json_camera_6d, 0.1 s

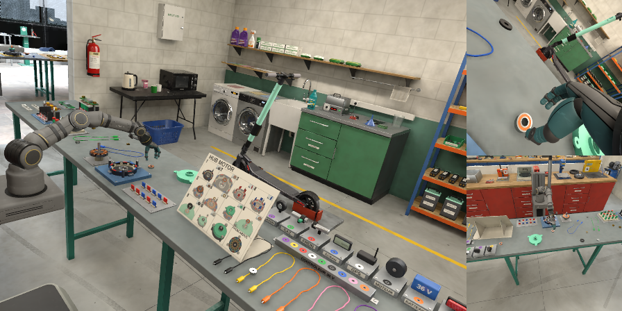R -466 12 1852, -14 93 34, 61 -18 77, 48, tips 13 9 105, 18 69 105, 3 70 105. Base. Camera 773, 15 -93 -34
{"arm": {"position": [-0.466, 0.012, 1.852], "rotation": [-0.777, -0.319, 0.543, 0.613, -0.185, 0.768], "gripper": 0.048, "thumb": [0.013, 0.009, 0.105], "index": [0.018, 0.069, 0.105], "middle": [0.003, 0.070, 0.105]}, "base": [0.000, 0.000, 0.000]}

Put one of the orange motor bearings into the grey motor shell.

{"arm": {"position": [-0.466, 0.017, 1.853], "rotation": [-0.778, -0.318, 0.543, 0.612, -0.185, 0.769], "gripper": 0.048, "thumb": [0.013, 0.009, 0.104], "index": [0.018, 0.069, 0.105], "middle": [0.003, 0.070, 0.105]}, "base": [0.000, 0.000, 0.000]}
